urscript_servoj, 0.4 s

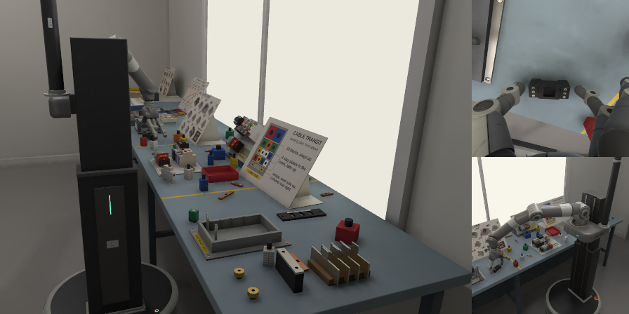R joints 12 77 -27 61 20 58 100, 681 -299 31, 0 0 -100, -93 -36 0, 97, tips 0 -62 175, 30 125 157, 0 59 178, -30 124 157. Torso joints 921. Base. Camera -1678 83 608, 89 -36 -29, -36 -93 3
servoj([0.2088, 1.3420, -0.4652, 1.0660, 0.3470, 1.0057, 1.7480])
rq_move(93)
set_thumb([0.000, -0.062, 0.175])
set_index([0.030, 0.125, 0.157])
set_middle([0.000, 0.059, 0.178])
set_ring([-0.030, 0.124, 0.157])
set_torso([0.921])
set_base([0.000, 0.000, 0.0000])

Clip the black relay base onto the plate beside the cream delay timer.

servoj([0.2087, 1.3415, -0.4652, 1.0668, 0.3472, 1.0054, 1.7480])
rq_move(138)
set_thumb([0.000, -0.050, 0.175])
set_index([0.030, 0.124, 0.157])
set_middle([0.000, 0.043, 0.178])
set_ring([-0.030, 0.125, 0.157])
set_base([0.000, 0.000, -0.0004])
